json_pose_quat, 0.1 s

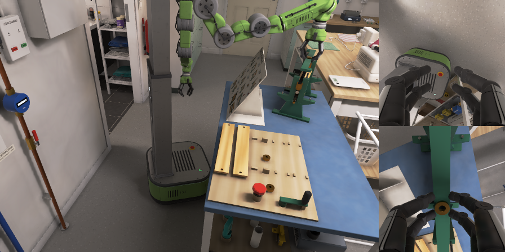R 623 -313 1131, 0 0 -100, 75 -67 0, 21, tips 18 -18 146, 18 19 146, -18 19 146, -18 -18 146. L 135 388 604, -6 -20 -98, 98 19 -10, 40, tips 18 28 147, 18 -27 147, -18 -27 147, -18 27 147. Base. Camera -276 -1438 1574, 20 80 -56, 97 -22 3
{"right": {"position": [0.623, -0.313, 1.131], "rotation": [0.001, 0.913, 0.409, -0.001], "gripper": 0.021, "thumb": [0.018, -0.018, 0.146], "index": [0.018, 0.019, 0.146], "middle": [-0.018, 0.019, 0.146], "ring": [-0.018, -0.018, 0.146]}, "left": {"position": [0.135, 0.388, 0.604], "rotation": [0.040, 0.630, 0.770, -0.096], "gripper": 0.040, "thumb": [0.018, 0.028, 0.147], "index": [0.018, -0.027, 0.147], "middle": [-0.018, -0.027, 0.147], "ring": [-0.018, 0.027, 0.147]}, "base": [0.000, 0.000, 0.000]}

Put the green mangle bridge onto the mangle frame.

{"right": {"position": [0.622, -0.313, 1.127], "rotation": [0.002, 0.913, 0.408, -0.001], "gripper": 0.006, "thumb": [0.018, 0.021, 0.121], "index": [0.018, -0.032, 0.106], "middle": [-0.018, -0.032, 0.106], "ring": [-0.018, 0.033, 0.107]}, "left": {"thumb": [0.018, 0.029, 0.147], "index": [0.018, -0.028, 0.147], "middle": [-0.018, -0.028, 0.147], "ring": [-0.018, 0.028, 0.147]}}
